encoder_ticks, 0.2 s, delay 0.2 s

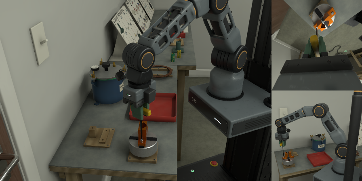R joints -21 28 88 0 64 -98, 526 175 201, 0 0 -100, -88 -48 0, 15. Torso joints 478. Base. Camera 783 845 679, -30 -82 -48, -93 36 -4
1813,2368,3044,2045,2782,934,15,478,0,0,2048

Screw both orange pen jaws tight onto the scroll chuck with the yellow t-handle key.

1813,2368,3047,2045,2776,440,0,478,0,0,2048
